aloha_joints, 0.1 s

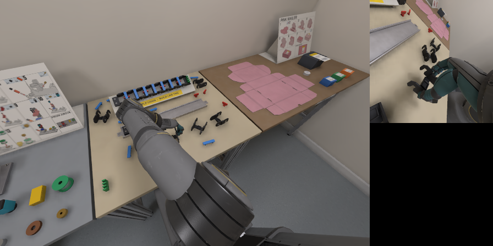R joints 44 -25 63 124 -13 84 115, 306 35 912, 0 -2 -100, -15 -99 2, 51, tips 13 6 105, 17 69 105, 4 70 105. Torso joints 409. Base. Head -27 52. Camera 6 124 1375, 55 -29 -78, -46 -89 0
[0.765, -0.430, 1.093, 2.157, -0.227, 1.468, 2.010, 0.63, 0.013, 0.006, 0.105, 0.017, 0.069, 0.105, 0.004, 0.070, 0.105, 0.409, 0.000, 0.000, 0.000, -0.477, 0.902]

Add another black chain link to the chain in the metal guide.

[0.650, -0.428, 1.003, 2.166, -0.336, 1.284, 1.742, 0.45, 0.014, 0.020, 0.104, 0.017, 0.059, 0.104, 0.004, 0.064, 0.104, 0.409, 0.000, 0.000, 0.000, -0.477, 0.902]
